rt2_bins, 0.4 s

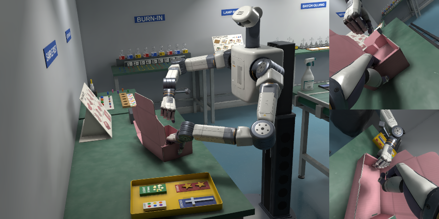R 518 3 936, 23 8 -97, 12 99 10, 0, tips 35 65 102, 20 42 63, 5 40 64, -10 38 59, -22 38 54. L 510 145 836, 5 -25 -97, -19 95 -25, 6, tips 15 -37 124, 20 -58 125, 4 -57 124, -13 -56 122, -27 -58 109. Base. Camera 815 1592 1544, -16 -94 -31, -98 19 -7

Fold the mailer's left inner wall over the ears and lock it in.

0 135 116 122 130 164 112 255 128 128 128 128 128 128 128 128 128 128 128 128 128 128 128 128 128 128 128 128 128 255 128 128 128 128 128 128 128 128 128 128 128 128 128 128 128 128 128 128
